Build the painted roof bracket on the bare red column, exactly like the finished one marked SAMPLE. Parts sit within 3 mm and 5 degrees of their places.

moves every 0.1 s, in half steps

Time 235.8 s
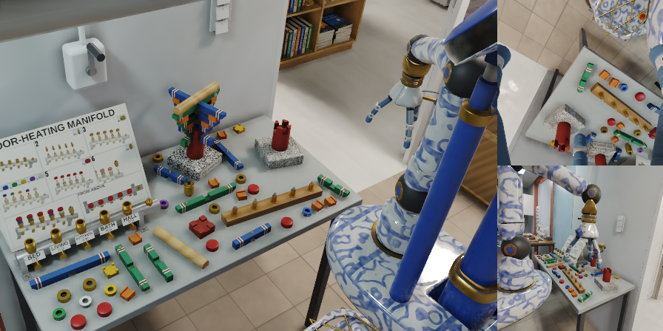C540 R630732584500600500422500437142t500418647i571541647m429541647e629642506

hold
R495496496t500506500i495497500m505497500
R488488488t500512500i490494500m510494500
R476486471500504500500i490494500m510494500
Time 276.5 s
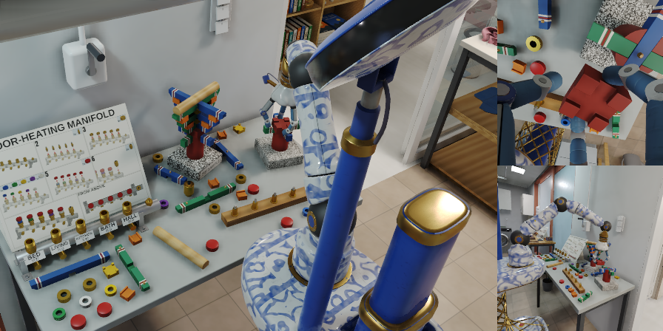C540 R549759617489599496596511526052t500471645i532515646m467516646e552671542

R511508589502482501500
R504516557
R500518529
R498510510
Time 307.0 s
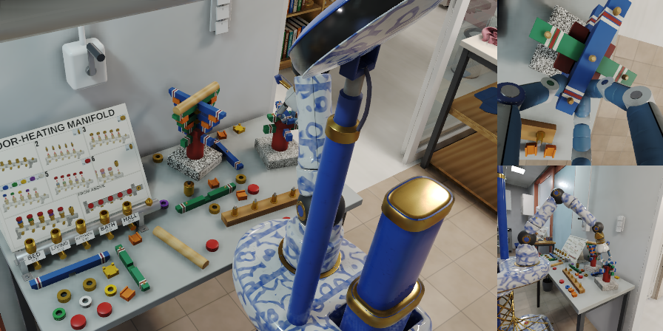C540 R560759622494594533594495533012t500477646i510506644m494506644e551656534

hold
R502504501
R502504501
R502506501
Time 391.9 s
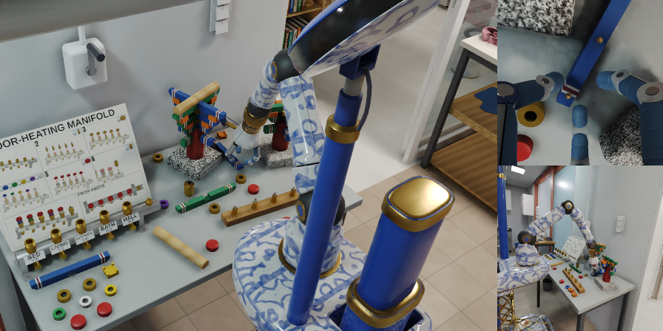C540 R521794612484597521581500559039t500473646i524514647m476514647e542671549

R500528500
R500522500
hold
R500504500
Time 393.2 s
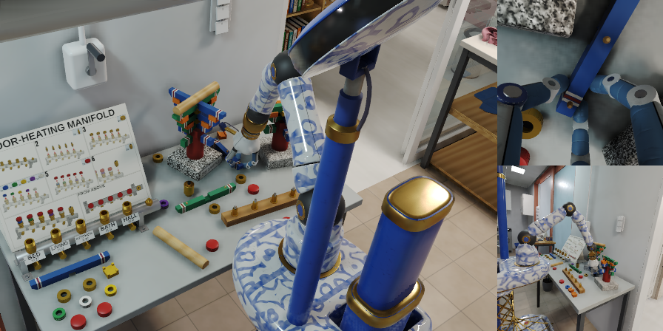C540 R521799612484596521581500559024t500478647i516510647m483510647e543674551

Rm505497500
Rm502498500
Rt500514494i484490491m515491491
Rt500526486i469482478m528483478
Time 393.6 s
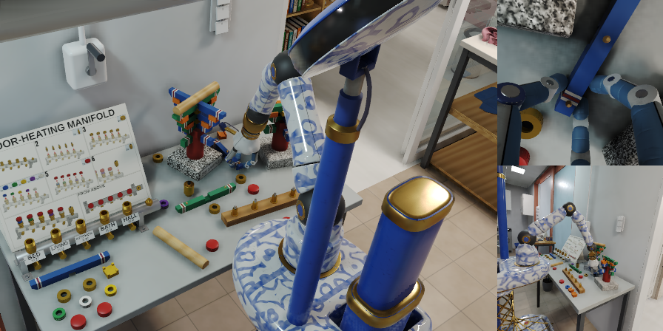C540 R521799612484596521581500559020t500478646i514509646m488508647e543674551

Rt500534478i463478466m535478465
Rt500533479i472480472m528479471
Rt500532480i473480472m528479471
hold
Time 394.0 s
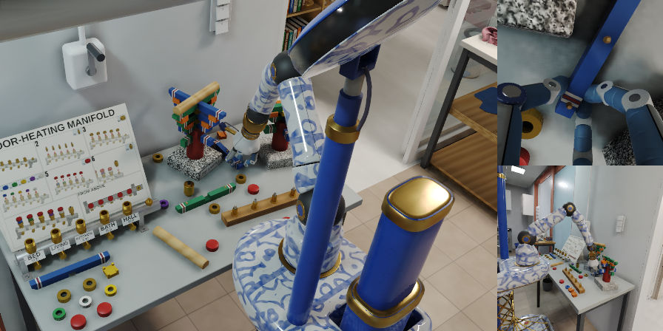C540 R521799612484596521581500559009t500480645i505508642m495508643e543674551

R500496500
R500490500
R500484500
R500478500
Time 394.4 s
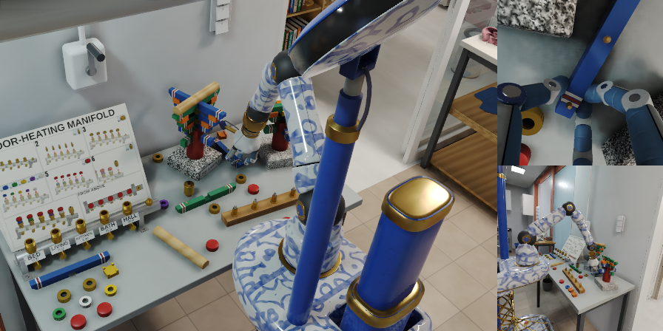C540 R521797612484596521581500559009t500480645i505508642m495508643e542672550

R501472498
R501470498
R500472500
R499478502
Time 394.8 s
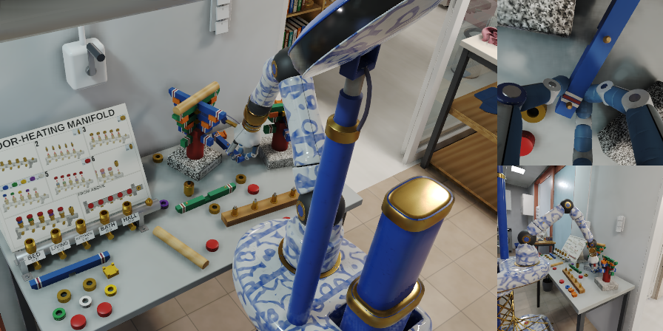C540 R521791612484596521581500559009t500480645i505508642m495508643e543669547

R500488500
R502496501
hold
hold
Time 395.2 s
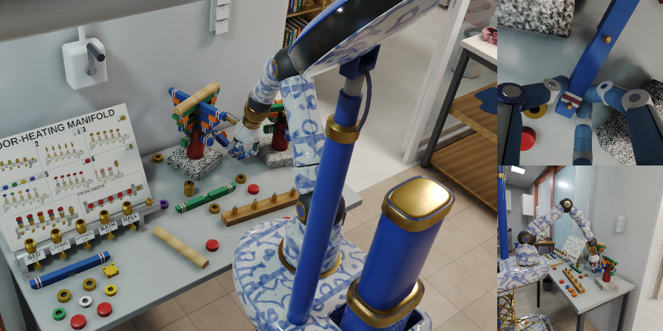C540 R521789612484596521581500559009t500480645i505508642m495508643e543668546

R501484498
R502462496
R509434491501500498500
R515414483501502498500
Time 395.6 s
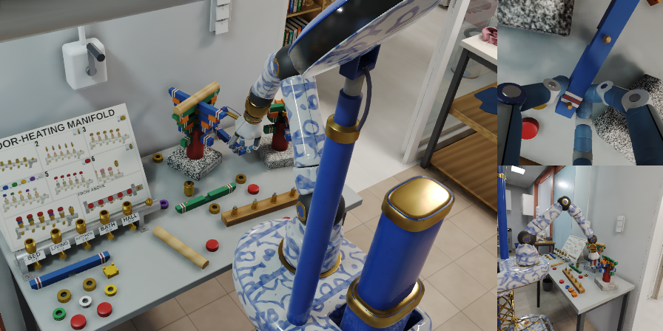C540 R522782612485596521581500559009t500480645i505508642m495508643e543664541

R525402474501506498500
R536398466501510498500
R547398462501512498500
R554402461502512496500
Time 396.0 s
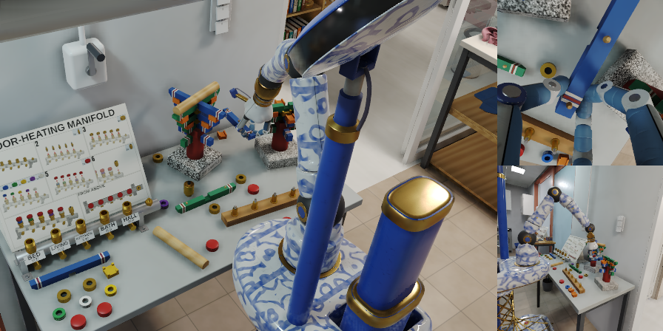C540 R529760605487596524584498554009t500480645i505508642m495508643e548652525

R564406468502514496500
R572410479502516496500
R580420500502516496500
R584432524502514496500
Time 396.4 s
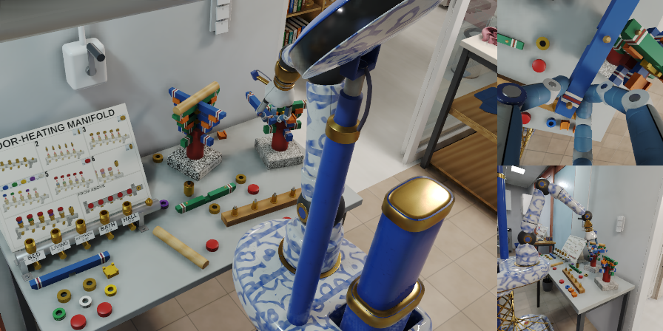C540 R544741601491596527589496545009t500480645i505508642m495508643e556645511

R583458553502512496500
R575484571501512498500
R555518570501510498500
R534540554501506498500
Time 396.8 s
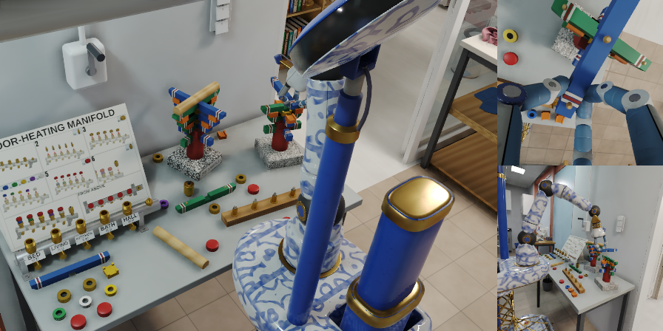C540 R559737613495596528593495537009t500480645i505508642m495508643e556648519

R517544530
R507534512503502499500
R501518503
hold
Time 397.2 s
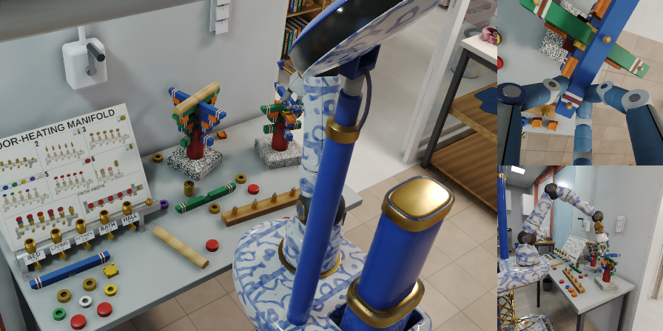C540 R562744617496596529593494535009t500480645i505508642m495508643e555651525

hold
hold
R501502498
R501506498
R500508500
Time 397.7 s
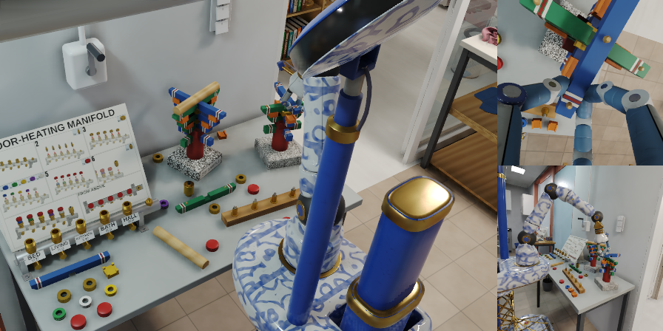C540 R561744617496596529593493535009t500480645i505508642m495508643e555651525

R500510500
R500512500
R500512500
R500512500
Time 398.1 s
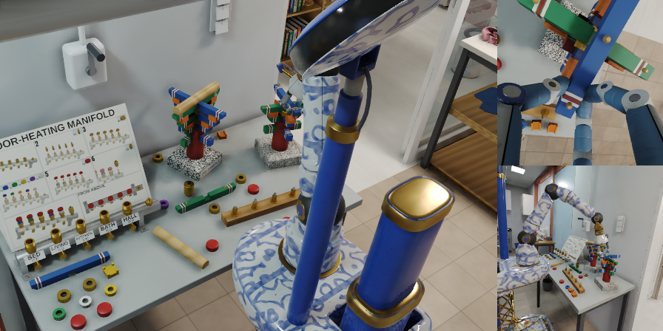C540 R561746617496596529593493535009t500480645i505508642m495508643e555651526

R500512500
R500510500
R500508500
R501506503
